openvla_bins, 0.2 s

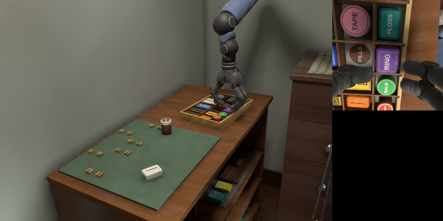R 274 -18 1323, 7 91 40, 75 22 -62, 40, tips 0 -32 158, 15 31 160, -15 31 160. Camera 597, -7 -91 -40

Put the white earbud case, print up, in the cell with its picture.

109 128 102 129 133 131 67 128 128 128 128 128 128 128 128 128
